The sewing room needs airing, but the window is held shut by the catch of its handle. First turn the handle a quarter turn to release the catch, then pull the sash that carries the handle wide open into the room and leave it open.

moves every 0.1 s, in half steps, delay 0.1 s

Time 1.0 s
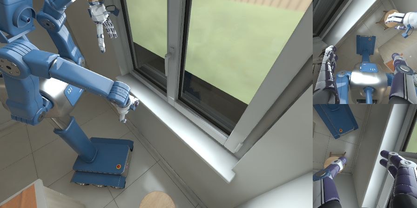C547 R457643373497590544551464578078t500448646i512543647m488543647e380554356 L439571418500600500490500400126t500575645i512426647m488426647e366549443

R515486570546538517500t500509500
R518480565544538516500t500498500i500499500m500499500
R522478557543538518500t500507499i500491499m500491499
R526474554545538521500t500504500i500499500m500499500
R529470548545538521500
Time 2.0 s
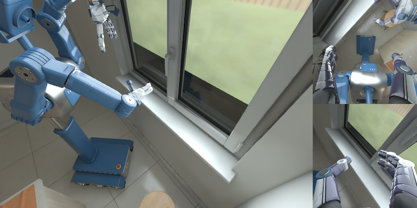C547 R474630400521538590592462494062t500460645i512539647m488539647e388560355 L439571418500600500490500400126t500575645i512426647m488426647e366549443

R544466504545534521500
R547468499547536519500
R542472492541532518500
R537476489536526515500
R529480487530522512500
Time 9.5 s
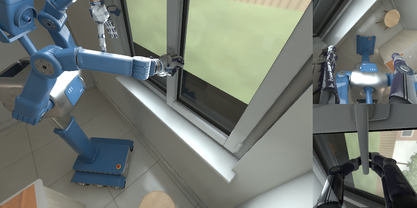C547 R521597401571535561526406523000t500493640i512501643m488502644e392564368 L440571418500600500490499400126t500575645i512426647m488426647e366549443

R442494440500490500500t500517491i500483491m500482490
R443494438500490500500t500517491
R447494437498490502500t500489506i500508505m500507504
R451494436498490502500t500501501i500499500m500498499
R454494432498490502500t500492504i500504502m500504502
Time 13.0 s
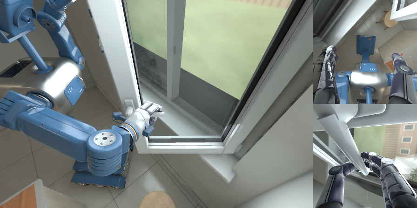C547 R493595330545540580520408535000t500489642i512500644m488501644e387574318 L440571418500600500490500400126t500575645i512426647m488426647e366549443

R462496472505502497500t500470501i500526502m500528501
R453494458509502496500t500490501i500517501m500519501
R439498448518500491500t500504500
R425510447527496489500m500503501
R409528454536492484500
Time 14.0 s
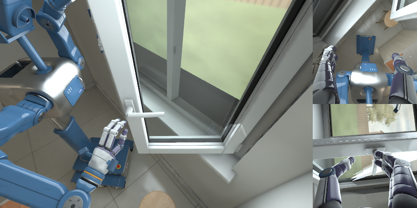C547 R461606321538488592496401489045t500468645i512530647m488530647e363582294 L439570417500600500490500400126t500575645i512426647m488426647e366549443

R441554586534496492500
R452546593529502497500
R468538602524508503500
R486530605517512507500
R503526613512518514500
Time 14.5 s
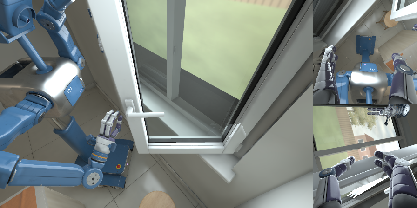C547 R451618345537461585490408462045t500468645i512530647m488530647e361588290 L439571417500600500490500400126t500575645i512426647m488426647e366549443

R519522614506526520500
R534518610499534526500
R546518600492540529500
R555518576489540526500
R559516554486538522500
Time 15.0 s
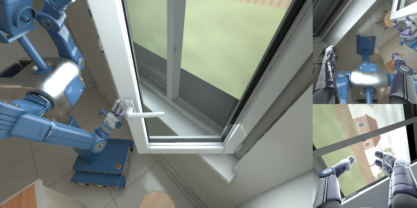C547 R461623372564469570497408462045t500468645i512530647m488530647e379572312 L439571417500600500490500400126t500575645i512426647m488426647e366549443

R552512534487532514500
R541508522490524508500
R520504510495514505500
R506500503
hold
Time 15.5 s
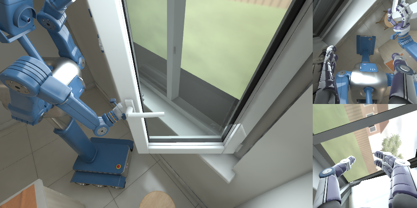C547 R472626379580481557499405469045t500468645i512530647m488530647e388562343 L439571418500600500490500400126t500575645i512426647m488426647e366549443

hold
hold
hold
R496498499
R494496497
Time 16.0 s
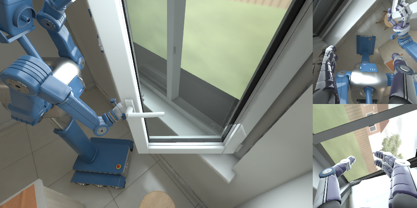C547 R472626379580481557499405469045t500468645i512530647m488530647e388561344 L439571418500600500490500400126t500575645i512426647m488426647e366549443

R495496495
hold
hold
hold
R501500494500508500500
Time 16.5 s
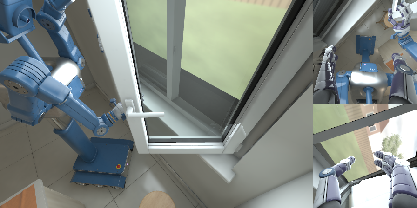C547 R472625378580481557499405469045t500468645i512530647m488530647e388561343 L439571417500600500490500400126t500575645i512426647m488426647e366549443

R505500485502514502500
R503498474506518503500
R499498461510520502500
R489498443516520499500
R480500423521518496500
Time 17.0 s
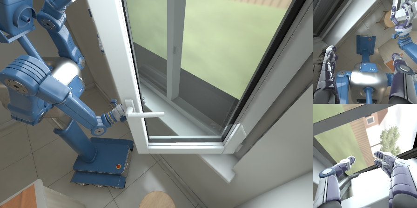C547 R473626372587480545497406465045t500468645i512530647m488530647e387561344 L439571418500600500490500400126t500575645i512426647m488426647e366549443

R475500408526520493500
R477500394530522493500
R481504388530522493500
R485502387528522493500
R490500394524520492500m500502499
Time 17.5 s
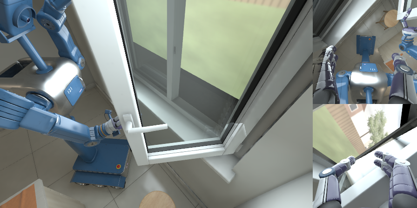C547 R469626348592467523484417446045t500468645i512530647m488530647e382570318 L439571417500600500490500400126t500575645i512426647m488426647e366549443

R494500401520520494500m500501500
R500498406515518495500m500501500
R504498413511516496500
R506498418509514496500
R506500426507512497500
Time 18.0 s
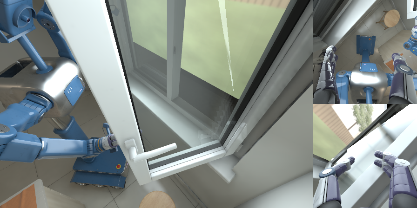C547 R470626325591459504470427439045t500468645i512530647m488530647e372582299 L439571418500600500490500400126t500575645i512426647m488426647e366549443

R506500434506510499500
R505498442504508501500
R501498451504506501500
R500496457502506500500
R499498465502506500500
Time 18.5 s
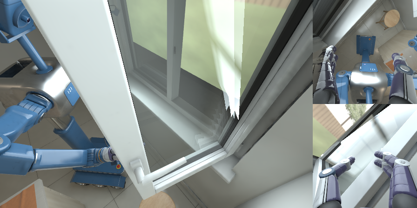C547 R473626311591458496465430437045t500468645i512530647m488530647e368587293 L439571418500600500490500400126t500575645i512426647m488426647e366549443

R500498469
R498498477
R495498483500502502500
R492498488
hold
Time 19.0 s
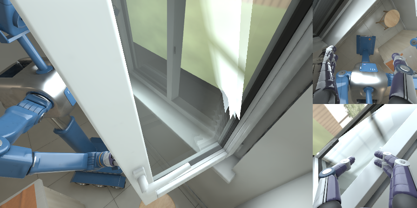C547 R475626306590458494463431438045t500468645i512530647m488530647e367588292 L439571418500600500490500400126t500575645i512426647m488426647e366549443

hold
R485498513500496502500t500494500i500507500m500507500
R479498535500490502500t500482500i500519500m500519500
R473498556500482500500t500471501i500529500m500529500
R468498569500478500500t500465500i500536500m500536500
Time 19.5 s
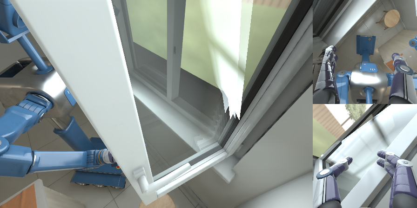C547 R473626312591458498467431436068t500457646i512541647m488542647e367588292 L439571417500600500490500400126t500575645i512426647m488426647e366549443

R467500575500476502500t500473499i500524500m500523500
R467500575500478502500t500485499i500515499m500515499
R471498566500480500500t500494499
R475498556500482500500
R480500541500486500500t500501500
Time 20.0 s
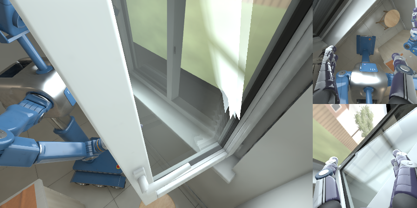C547 R467626332589458516480431430126t500425645i512574647m488574647e371584296 L439571418500600500490500400126t500575645i512426647m488426647e366549443

R483500527498490500500t500501500
R488498510498494500500
R490498498
hold
hold
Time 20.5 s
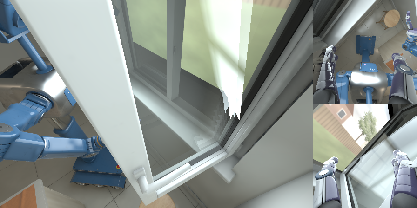C547 R465626339588457522484431429126t500425645i512574647m488574647e374582299 L439571418500600500490500400126t500575645i512426647m488426647e366549443

hold
hold
R493498493
hold
hold
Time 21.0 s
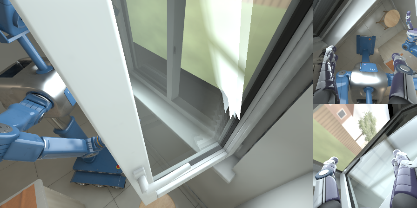C547 R466626338588457522484431429126t500425645i512574647m488574647e374582299 L439571418500600500490500400126t500575645i512426647m488426647e366549443

R493498493
hold
hold
hold
hold
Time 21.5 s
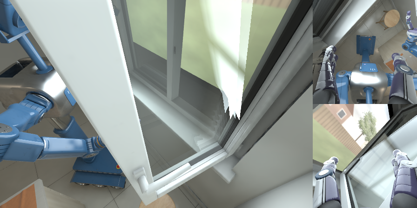C547 R466626338588457522484431429126t500425645i512574647m488574647e374582299 L439571418500600500490500400126t500575645i512426647m488426647e366549443

hold
hold
hold
hold
hold
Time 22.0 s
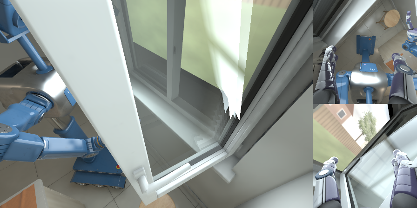C547 R466626338588457522484431429126t500425645i512574647m488574647e374582299 L439571418500600500490500400126t500575645i512426647m488426647e366549443

hold
hold
hold
hold
hold
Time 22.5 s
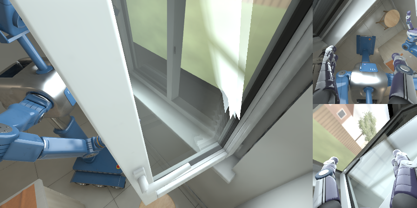C547 R466626338588457522484431429126t500425645i512574647m488574647e374582299 L439571418500600500490500400126t500575645i512426647m488426647e366549443

done
